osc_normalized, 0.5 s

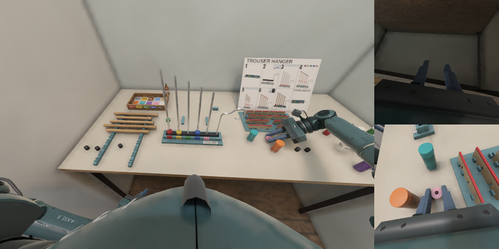R 512 -385 802, 3 74 -67, 100 -4 1, 23. L 258 166 708, 71 -22 -67, 29 96 0, 35. Base. Head 3 46. Camera 110 4 1288, 70 3 -72, 5 -100 0

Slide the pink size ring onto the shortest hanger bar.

[0.048, 0.013, 0.315, -0.084, -0.415, 0.268, 0.99, 0.000, 0.000, 0.000, 0.000, 0.000, 0.000, 0.36, 0.000, 0.000, 0.000, 0.000, 0.000]
